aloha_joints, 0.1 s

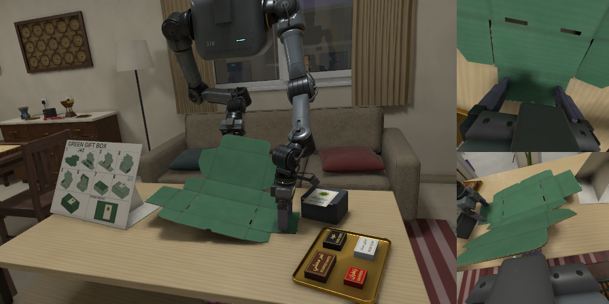R joints -26 3 -66 105 70 -22 -12, 254 18 181, 75 0 -66, 0 -100 0, 0. L joints 21 10 -4 48 -37 -65 -56, 505 277 16, 0 -6 -100, -100 1 0, 94. Torso joints 635. Base. Camera 1462 448 545, -90 -32 -29, -31 95 -10
[0.374, 0.183, -0.066, 0.846, -0.652, -1.135, -0.977, 1.00, -0.446, 0.049, -1.147, 1.840, 1.218, -0.380, -0.206, 0.00, 0.635, 0.000, 0.000, 0.000]

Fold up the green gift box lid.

[0.373, 0.181, -0.071, 0.827, -0.646, -1.117, -0.987, 1.00, -0.426, -0.012, -1.070, 1.898, 1.187, -0.407, -0.320, 0.00, 0.636, 0.000, 0.000, 0.000]
